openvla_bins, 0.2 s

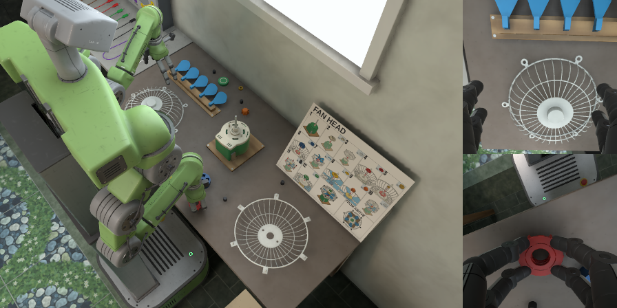R -128 176 1451, 0 53 84, -36 -79 50, 22, tips 19 -18 146, 18 19 146, -18 20 146, -18 -18 146. L -287 -343 1616, 0 53 85, 66 64 -40, 126, tips 18 74 147, 18 -74 147, -18 -74 147, -18 74 147. Base. Camera 1350, 0 -54 -84

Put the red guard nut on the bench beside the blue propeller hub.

127 129 129 128 128 128 13 128 128 128 128 128 128 128 128 128 128 128 128 128 128 128 128 128 128 255 128 128 128 128 128 128 128 128 128 128 128 128 128 128 128
